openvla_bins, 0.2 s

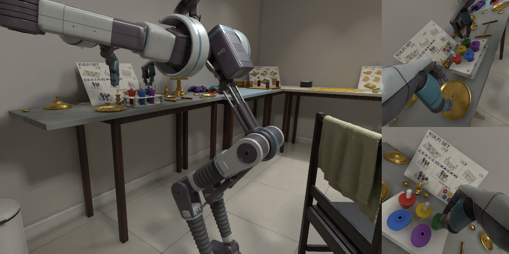R -277 -292 1560, -4 98 21, -83 -15 53, 4, tips 22 41 153, 24 75 155, 9 55 79. L -408 -240 1271, 0 97 24, 27 23 -94, 57, tips 21 -19 153, 34 -97 154, 9 -97 155. Base. Camera 1047, 0 -97 -24

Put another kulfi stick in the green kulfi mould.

128 114 126 128 128 128 27 128 128 128 128 128 128 128 128 132 128 128 128 128 128 128 122 128 128 128 128 128 128 128 128 128 128 128 128
